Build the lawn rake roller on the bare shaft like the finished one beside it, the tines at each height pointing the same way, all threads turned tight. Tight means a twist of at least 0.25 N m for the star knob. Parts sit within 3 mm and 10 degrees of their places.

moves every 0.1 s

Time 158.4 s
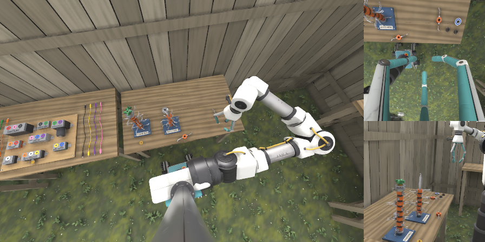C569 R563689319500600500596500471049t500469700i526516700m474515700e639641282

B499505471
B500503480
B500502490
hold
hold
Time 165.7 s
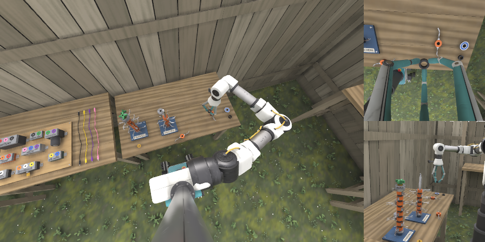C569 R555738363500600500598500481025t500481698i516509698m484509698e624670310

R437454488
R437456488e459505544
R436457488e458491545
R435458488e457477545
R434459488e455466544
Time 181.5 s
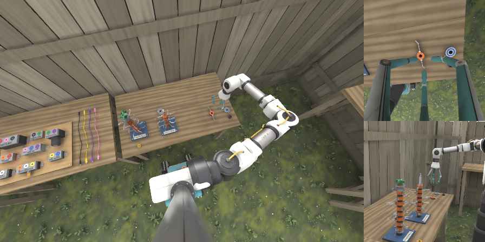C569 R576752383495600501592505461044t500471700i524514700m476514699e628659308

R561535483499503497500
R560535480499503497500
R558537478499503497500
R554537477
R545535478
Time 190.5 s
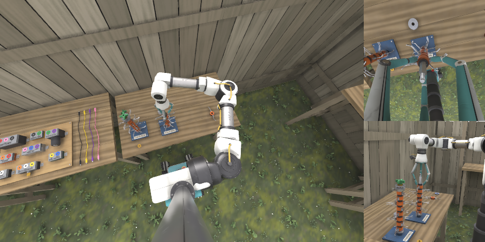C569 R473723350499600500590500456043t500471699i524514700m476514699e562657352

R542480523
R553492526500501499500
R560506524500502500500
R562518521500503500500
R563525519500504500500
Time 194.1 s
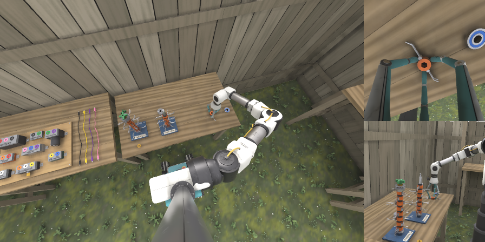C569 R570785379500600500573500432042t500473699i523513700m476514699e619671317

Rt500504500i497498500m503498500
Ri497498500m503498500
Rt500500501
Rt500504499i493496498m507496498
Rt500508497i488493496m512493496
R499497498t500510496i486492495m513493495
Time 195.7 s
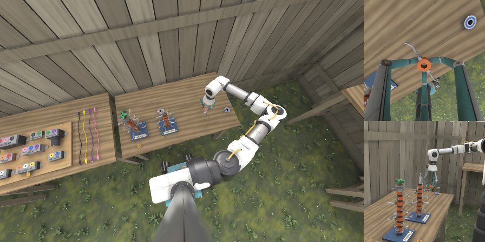C569 R548750373500600500564500423033t500476698i519511699m480512699e619664319

R448448483500510500500
R447449483500510500500
R446450482500510500500
R445452482500510500500
R444453482500510500500
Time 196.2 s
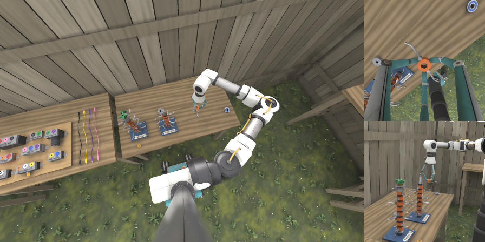C569 R527731366500600501553501415033t500476698i519511699m480512699e609660329

R443454482500510500500
R442455481499510500500e459485530
R441456481499510500500
R441457481500510500500
R440458481500510500500
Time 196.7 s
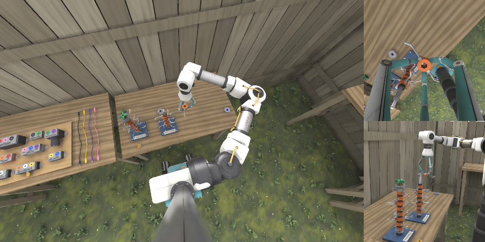C569 R507715360500600500542500409033t500476698i519511699m480512699e592654341

R439460480500509500500
R438462480500509500500
R437465479500508500500e442476518
R437469479500507500500t500508498i486493495m512492496
R444478481500505500500e451473509
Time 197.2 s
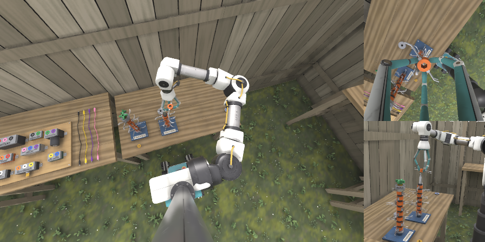C569 R481699352501600500530500405033t500476698i519511699m480511699e569645350

R454487484
R470494489
hold
hold
R498499499
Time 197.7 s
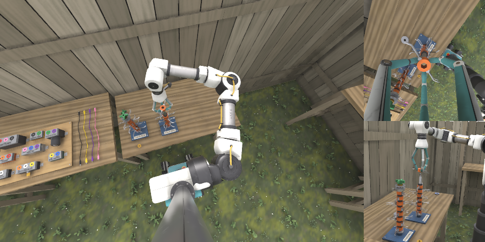C569 R472699349501600500528500404033t500476698i518511699m480511699e559641352

hold
hold
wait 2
R501507498
R502515498500501500500
R502525499
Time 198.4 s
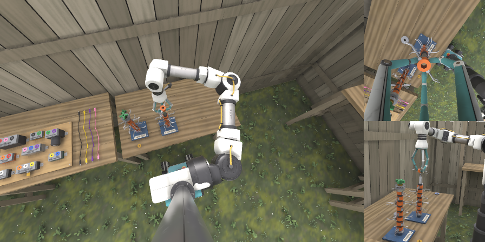C569 R472700349500600500528500404033t500476698i518511699m480511699e559642352

R501530499t500508499i488492496m513494496
R500535499
R500536499
R500535498
R500531498t500507498i490495497m510495497
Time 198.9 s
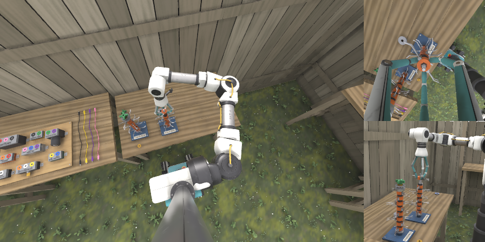C569 R472714349500600500528500404033t500476699i519511699m480511698e560649352

R500522498t500502499i497498499m503498499
R499512499t500499500i501500500m499500500
R499505499t500499500i501501500m499501500
Rt500498500i502501500m499501500
Rt500498500i502501500m498501500
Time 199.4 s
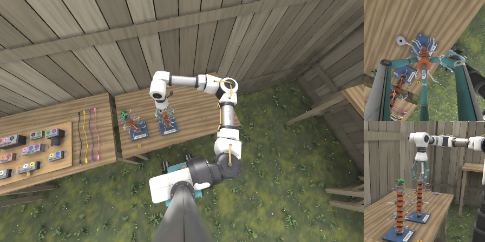C569 R472720349500600500527500404037t500474699i521512699m478512699e560652352

Rt500494500i506503500m495503500
Ri506504500
Rm496503500
R499497498
R498487496i501501501m499501501
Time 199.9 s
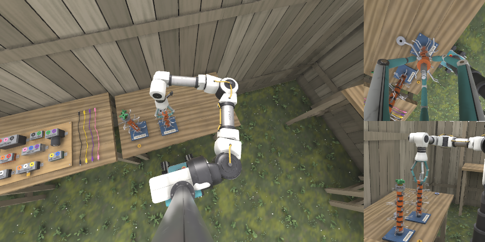C569 R472720349500600500527500404051t500468699i527516699m472516699e560652352

R497474493t500497501i504502501m497502501
R499457488t500494500i506503500m495503500
R506446486m495503500
R523447489m497502500
R542456494t500499500
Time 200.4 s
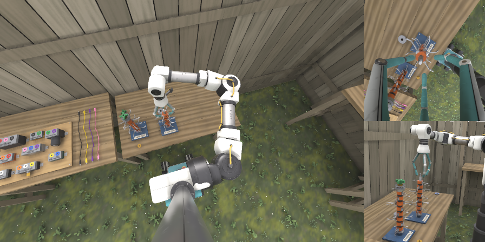C569 R474705346500600500528500404063t500462699i533519699m467519699e562645352

R557474501500499500500
R566489508
R568503512
R568511515
R567518516500499499500e565510470
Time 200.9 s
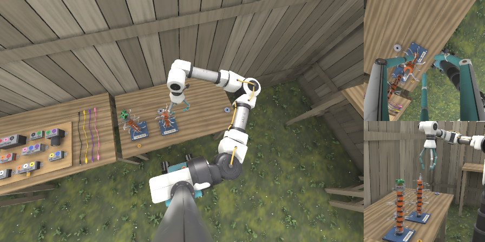C569 R498700349499600500528500404064t500462699i533519699m467519700e585645345

R566522518
R565525518
R563526518
R562529519
R562530519500499499500
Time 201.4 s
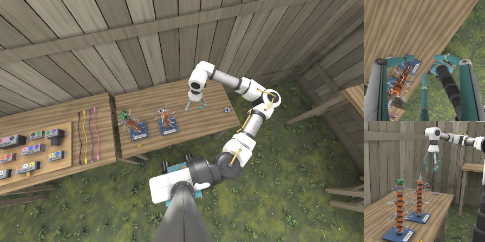C569 R524710357500600500529500404064t500462699i533519699m467519700e608650332

R561532519
R561533520
R560534520
R560535520501499500500
R559535520
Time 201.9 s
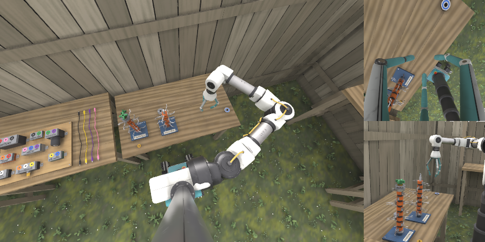C569 R548724365500600499530499405064t500462699i533519699m467519700e622654317

R559536520
R558537520
R557539520
R557540520501499499500
R556541520
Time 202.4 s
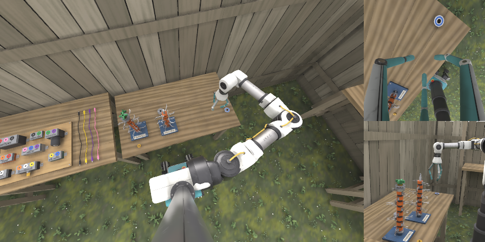C569 R570739374500600500531500405064t500462699i533519699m467519700e628656307

R555541520
R554542520
R553544520500499500500e500506499
R552546519e497507504
R550548519
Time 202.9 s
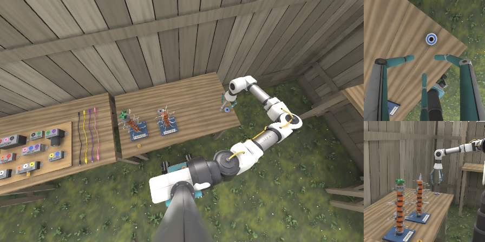C569 R592757382500600499532499405064t500462699i533519699m467519700e629659306

R545548517
R536545514
R526539509
R514525505
hold
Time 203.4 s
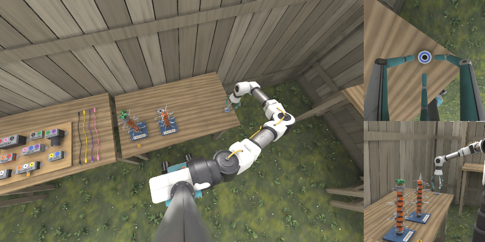C569 R606774388500600499532499405064t500462699i533519699m467519700e626664309

hold
R500500499
hold
hold
R499505499
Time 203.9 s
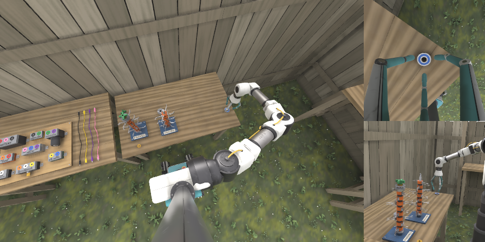C569 R606775388500600500532500405064t500462699i533519699m467519700e626664309

R498512498
R498519498
R498523498501500500500
R499523498
R499521499t500502500i498499500m502499500
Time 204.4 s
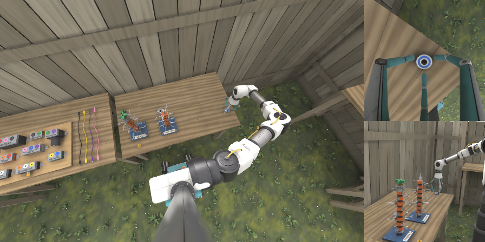C569 R606782388500600500532500405064t500462699i533519699m467519700e624667311

R499514499t500508500i493496500m507496500
R499507499t500501500i498499500m502499500
R499502499t500506499i492496499m508495498
R499500498t500503500i497499500m503498500
Ri496498500m504498500
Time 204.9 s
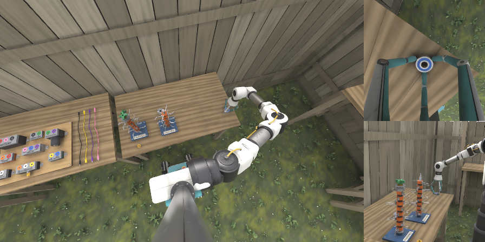C569 R606786388500600500532501405050t500468699i527516699m473515699e623669312

Rt500504501i497498501m498501501
Rt500503499i496497499m504498499
Rt500508498i489493497m511494497
R498498498t500512496i482490495m518489495
R496488498m517490495
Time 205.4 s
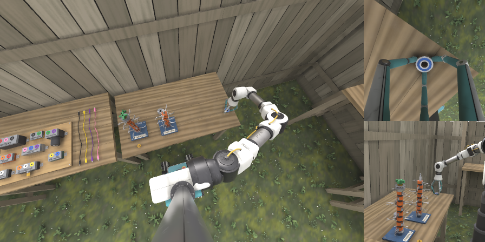C569 R606786388500600500532500405045t500471699i525515699m475514699e623669312

R493475497
R484459495
R474447491
R464442488
R458442487
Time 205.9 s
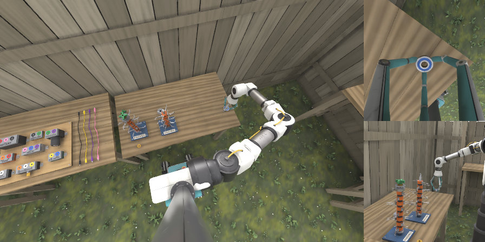C569 R599772386500600501532501405044t500472698i525514699m476514699e627663308

R453445485
R450447484
R447449483
R446451483e496490508
R445453483
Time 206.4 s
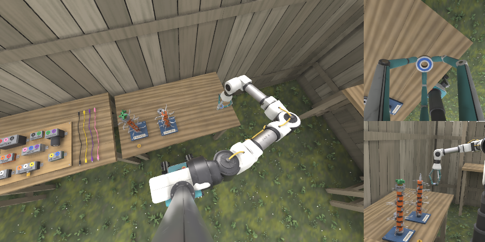C569 R580752381500600501532501405044t500472698i525514699m476514699e628658307

R444455482
R443457482
R442458482
R441459482
R440460481
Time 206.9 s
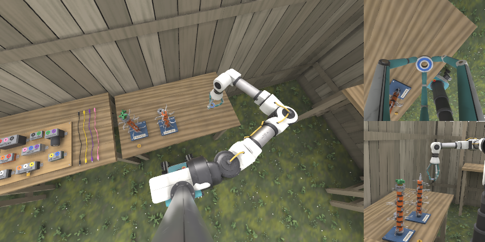C569 R558735374500600501532501405044t500472698i525514699m476514699e623656314

R439460481
R439461480i483492496e474491530
R439462481
R439464481
R438465480
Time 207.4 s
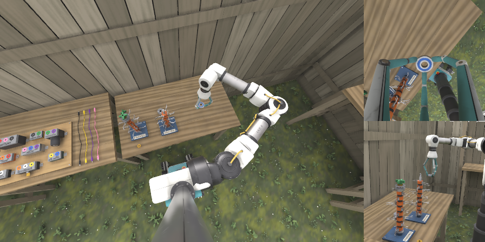C569 R534720367500600501532501405044t500472698i525515699m476514699e613652327

R437466480
R436467480
R436468480
R436470480e449487530
R435471480e446485528
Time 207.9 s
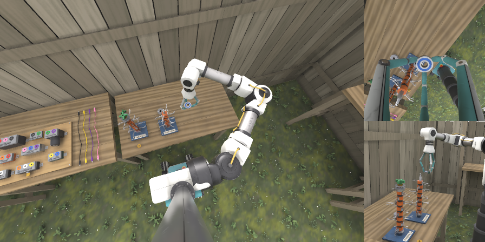C569 R512709360500600501532501405044t500472698i525515699m476514699e594648340

R434473479e445484525
R434475478
R433479479
R434484479t500510498i483492495m517492496
R441491481
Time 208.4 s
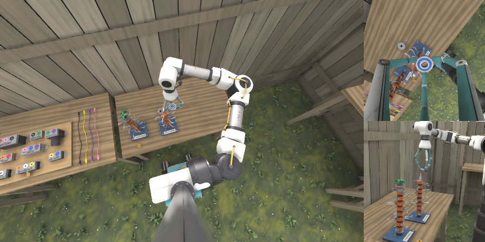C569 R486700353500600500532500405044t500472698i525515699m476514699e570643350

R452496485
R469498489
hold
hold
hold
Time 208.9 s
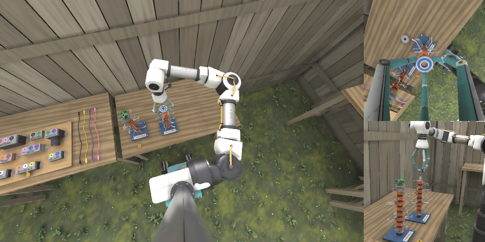C569 R472699349500600500532500405044t500472698i525515699m476515699e559642352

hold
R499505500
R499511502
R499519502
R499524501
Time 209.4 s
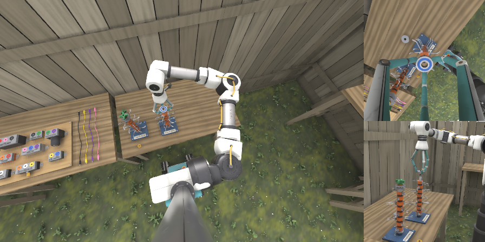C569 R472702349500600500532500405044t500472698i525515699m476515699e559643352

R499527499
R499528499
R499526499
R500524499t500507499i486494496m513493496
R499516498t500502500i495498499m504498499
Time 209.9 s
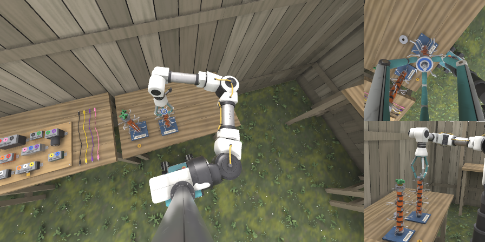C569 R472713350500600500532500405044t500472698i525515699m476515699e560649352

R499509498t500499500i501500500m499500500
Rt500499500i501501500m499501500
Rt500498500i502501500m499501500
Rt500498500i502501500m498501500
Rt500494500i505503500m495503500
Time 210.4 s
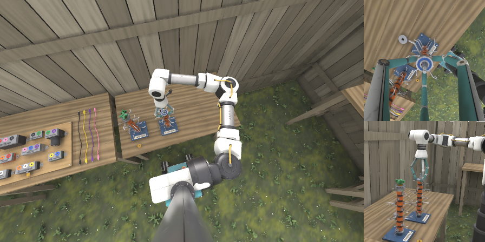C569 R472715349500600500532500405049t500469699i527516699m474516699e560650352

Rt500494500i506503500m494503500
Rt500495500
hold
hold
Rt500499500m499501500
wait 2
R498491505
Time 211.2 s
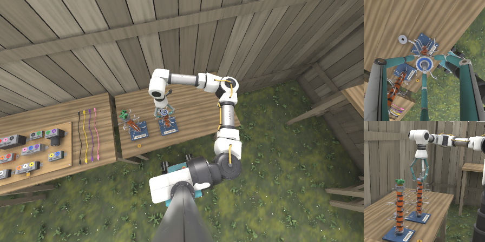C569 R472715349500600500532500405063t500462699i533519699m467519699e560650352

R495482512t500496500i503502500m497501500
R489474527t500496500i504502500m496502500
R483474540t500496500
R477483551t500499500
R475496556t500499500
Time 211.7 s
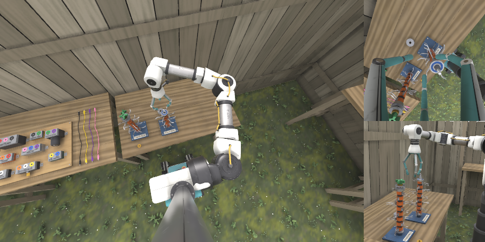C569 R466707363500600500532500405072t500458699i537521699m463521699e555646353

R474515554t500500501
R476531548
R479546539501499500500
R482555530
R486562522
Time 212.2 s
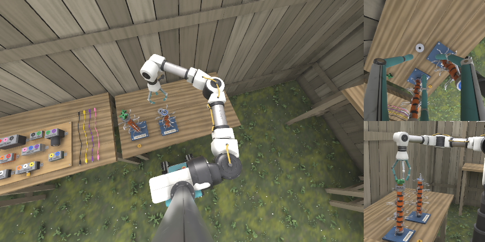C569 R458722380500600499533499406072t500458700i537521699m463521699e543652353

R488564516
R490566511
R492567507
R493568504
R495568502
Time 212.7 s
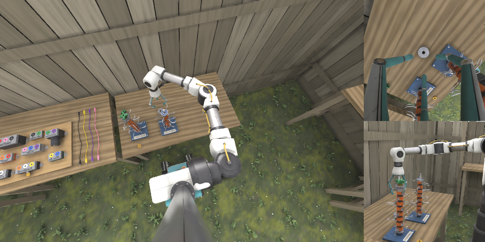C569 R455749385500600500533500406072t500458700i537521699m463521699e537665351

R496568501
R497565500
R498557499
R499546498
R499529498
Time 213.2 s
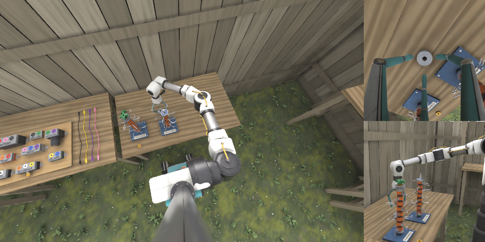C569 R454771385500600500533500406072t500458700i537521699m463521699e532677348

hold
hold
R500500499
hold
R500499499
R500501499
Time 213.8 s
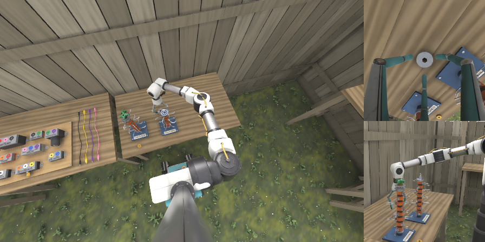C569 R454775385500600500533500406072t500458700i537521699m463521699e532679347

R500510498
R500520497
R500528497
R500530498t500503500i498499500m502499500
R499522498500500500500t500509500i493496500m507496500
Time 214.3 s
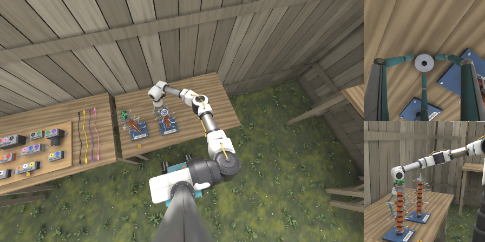C569 R454784385500600500533500406070t500459700i536521699m464521699e530683346

R499513498t500502500i498499500m502499500
Rt500506499i492495499m508495499
Rt500504500i497499500m502499500
Ri496498500m504498500
R500499499t500501500
Rt500504499i493495499m508495499
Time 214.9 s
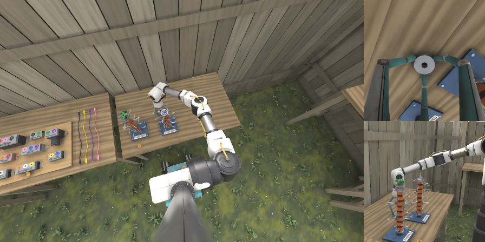C569 R454786385500600500533500406056t500466700i530517699m470517699e529685345

Rt500509497i487492497m512493497
Rt500510498i486492497m514492497
Rt500510498m513493497
hold
R500499499
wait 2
R500488499
R500475499
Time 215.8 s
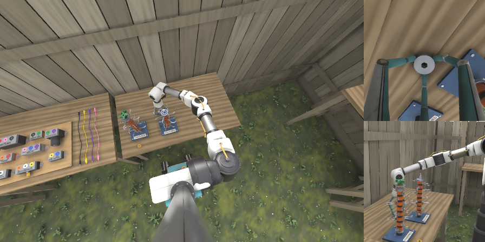C569 R454786385500600500533500406053t500467699i528517699m472517699e529685345

R500457499
R500443498500501500500
R500435497
R501430496500502500500
R501429495
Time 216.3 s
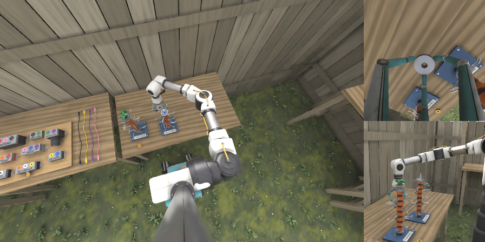C569 R454765384500600500532500405053t500467699i528517699m472517699e535674349

R502428494500502499500
R503428492499502499500
R504429491499503499500
R504429489
R505429487500503500500
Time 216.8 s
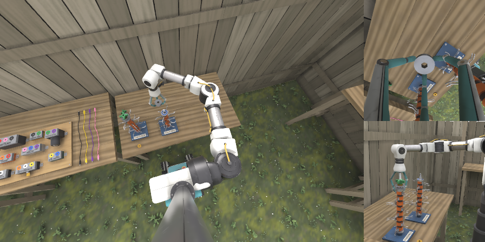C569 R456738382500600500529500404053t500467699i528517699m472517699e540661352

R507430485
R509431482500503500500e512464502
R511434477
R513436471500503499500
R517442463
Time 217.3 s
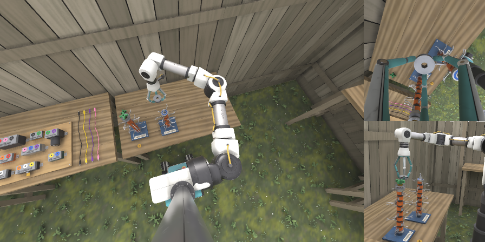C569 R459711375500600501526501403053t500467699i528517699m472517699e545647353

R521450456499502499500
R526465449499502500500
R528478445499502500500
R526491449
R521498457
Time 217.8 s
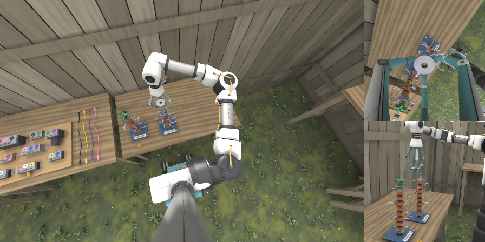C569 R469698356499600501523501403053t500467699i528517699m472517699e556641352

R513502472
hold
hold
hold
hold
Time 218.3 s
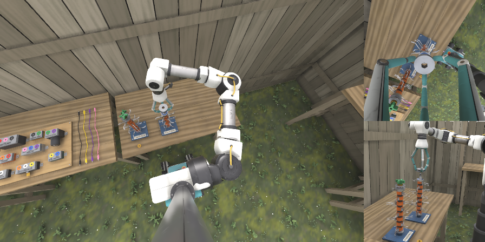C569 R472699350500600500523500403053t500467699i528517699m472517699e559642352

hold
hold
hold
R499498498
R498498498
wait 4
R499506498500501500500
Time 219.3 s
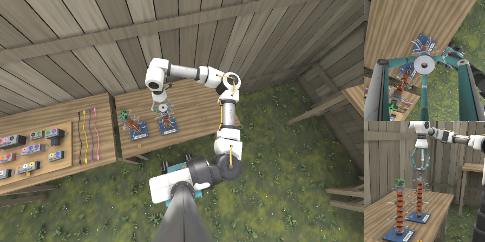C569 R472698349500600500523500403053t500467699i528517699m472517699e559642352

R499514498500502500500
R499523498
R499527498
R500528498
R500526499t500506499i490494497m510494498
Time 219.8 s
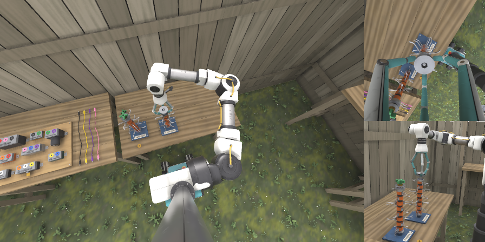C569 R472706349500600499521499402053t500467699i528517699m472517699e559646352

R500519499t500502499i496498499m503498499
R499511499t500499500i500501500m499500500
R499504499t500499500i501501500m499501500
Rt500498500i502501500m499501500
Rt500498500i502501500m498501500
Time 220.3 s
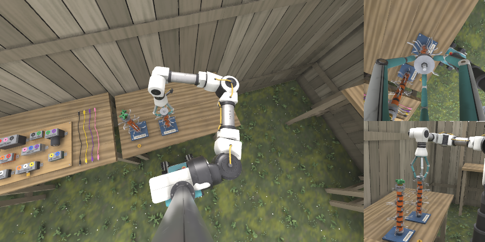C569 R472712349500600500521500402057t500465699i530518699m470518699e560649352

Rt500495500i505503500m495503500
Rt500494500i506503500m494503500
hold
hold
R499490498
